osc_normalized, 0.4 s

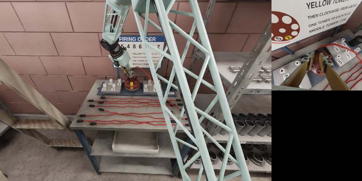R 915 60 143, 33 -38 -86, -75 -66 0, 26. Base. Head -12 37. Camera 66 192 612, 78 -17 -60, -21 -98 0

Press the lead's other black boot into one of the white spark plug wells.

[-0.275, 0.041, 0.107, 0.018, 0.153, 0.125, 0.71, 0.000, 0.000, 0.000, 0.000, 0.000]
